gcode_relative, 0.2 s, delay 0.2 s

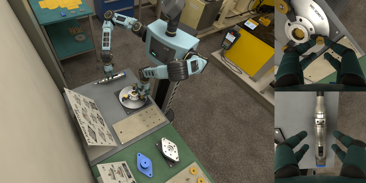R 321 -333 61, 0 0 -100, -35 -94 0, 57, tips 19 -37 131, 19 37 131, -19 37 131, -19 -37 131. L 281 12 111, 0 0 -100, -46 89 0, 18, tips 19 17 131, 19 -17 131, -19 -17 131, -19 17 131. Base. Camera 845 428 1079, -45 -38 -81, -69 72 5

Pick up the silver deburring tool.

T1 G91 G1 X0.0 Y0.0 Z0.0 A0.0 B0.0 C0.0 S56.6
T2 G91 G1 X6.6 Y6.3 Z8.2 A0.0 B0.0 C16.5 S17.6
